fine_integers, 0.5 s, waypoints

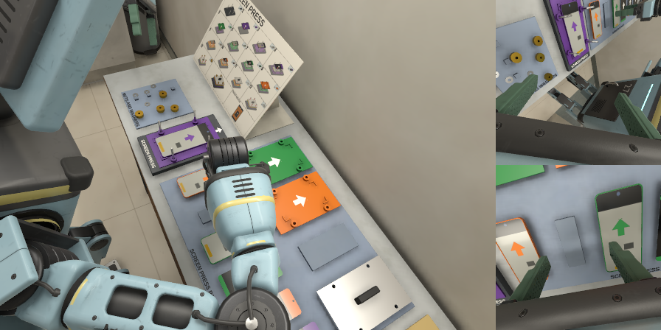R 431 -225 924, 0 1 -100, -13 -99 -1, 84. L 485 263 1069, -30 -69 -66, -50 -48 72, 110. Base. Camera 219 -501 1631, 39 39 -83, 81 -58 10
43132,-22452,92416,-31276,2083,-42,8385,48537,26284,106890,21628,-7682,-702,11000,0,0,0

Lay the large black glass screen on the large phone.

41636,-34892,91416,-31320,2102,-179,8385,48516,26288,107005,21631,-7691,-699,11000,48,17,7
